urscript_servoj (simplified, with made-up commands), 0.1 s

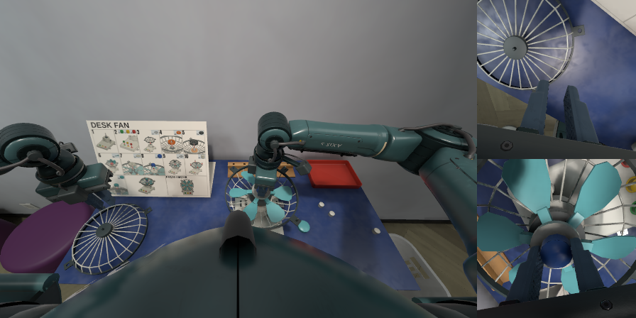R joints 76 30 -85 117 -102 93 6, 364 -71 978, 0 0 -100, -98 18 0, 31. L joints 96 90 -105 130 -95 84 -120, 309 360 991, -1 1 -100, 33 -95 -1, 19. Torso joints 462. Base. Head 0 48. Camera 108 0 1388, 67 0 -74, 0 -100 0
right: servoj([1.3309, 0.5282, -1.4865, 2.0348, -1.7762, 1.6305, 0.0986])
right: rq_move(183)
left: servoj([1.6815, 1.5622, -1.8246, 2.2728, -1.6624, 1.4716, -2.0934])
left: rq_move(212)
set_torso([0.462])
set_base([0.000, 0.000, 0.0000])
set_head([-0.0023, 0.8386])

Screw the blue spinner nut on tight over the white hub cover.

right: servoj([1.3009, 0.5249, -1.4530, 2.0273, -1.7827, 1.6568, 0.5492])
right: rq_move(255)
set_base([0.000, 0.000, 0.0001])
